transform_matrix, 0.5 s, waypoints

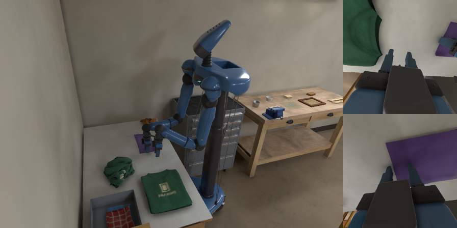R 464 -79 17, -1 -1 -100, 7 -100 0, 44. L 417 124 126, 8 -3 -100, 1 -100 3, 35. Base. Camera 666 1447 1206, -23 -85 -48, -97 24 3
right matrix: 0.997 0.072 -0.010 0.464 0.072 -0.997 -0.006 -0.079 -0.011 0.005 -1.000 0.017; gripper: 0.044
left matrix: 0.997 0.006 0.077 0.417 0.008 -1.000 -0.029 0.124 0.077 0.030 -0.997 0.126; gripper: 0.035
base: 0.000 0.000 0.000

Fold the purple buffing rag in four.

right matrix: 0.997 0.072 -0.001 0.465 0.072 -0.997 -0.003 -0.079 -0.002 0.003 -1.000 0.015; gripper: 0.041
left matrix: 0.997 0.006 0.073 0.417 0.007 -1.000 -0.022 0.125 0.073 0.022 -0.997 0.126
